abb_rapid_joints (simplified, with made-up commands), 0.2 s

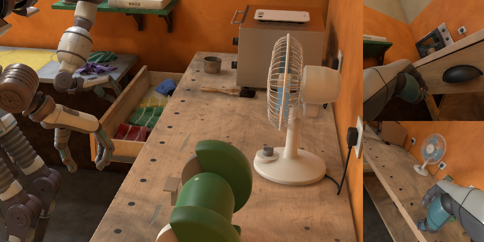R joints 109 104 -95 113 103 -41 -23, 532 -567 1003, 8 4 -100, 90 42 9, 43, tips 21 26 153, 30 90 155, 6 90 155. L joints 58 79 -129 122 -60 -103 158, 277 487 724, 64 17 -75, -63 -45 -64, 0, tips 21 -50 153, 30 -65 155, 6 -63 154. Torso joints 477. Base. Camera 956 -1598 1614, -16 89 -42, 98 18 1
T_ROB_R: MoveAbsJ [108.8,103.5,-94.9,113.5,102.6,-41.1,-22.9], v10, fine, tool0;
T_ROB_R: g_MoveTo 43.3;
T_ROB_R: Set_thumb [20.9,26.2,153.4];
T_ROB_R: Set_index [29.9,89.6,154.6];
T_ROB_R: Set_middle [5.8,90.3,154.7];
T_ROB_L: MoveAbsJ [57.8,78.6,-129.1,121.7,-60.1,-102.6,157.7], v10, fine, tool0;
T_ROB_L: g_MoveTo 0.0;
T_ROB_L: Set_thumb [21.0,-50.2,152.9];
T_ROB_L: Set_index [29.9,-65.0,154.5];
T_ROB_L: Set_middle [5.8,-62.8,154.1];
Set_torso [476.7];
Set_base [0.0,0.0,0.0];

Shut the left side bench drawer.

T_ROB_R: MoveAbsJ [108.8,103.5,-95.0,113.5,102.6,-41.1,-22.9], v10, fine, tool0;
T_ROB_R: g_MoveTo 43.7;
T_ROB_R: Set_thumb [21.1,26.5,153.4];
T_ROB_R: Set_index [29.9,89.7,154.6];
T_ROB_R: Set_middle [5.8,89.7,154.7];
T_ROB_L: MoveAbsJ [56.8,78.5,-127.4,121.4,-60.1,-102.4,157.5], v40, fine, tool0;
T_ROB_L: Set_thumb [21.8,-52.4,152.3];
T_ROB_L: Set_index [29.7,-62.5,154.0];
T_ROB_L: Set_middle [5.7,-62.4,153.9];
Set_base [0.0,0.1,0.0];
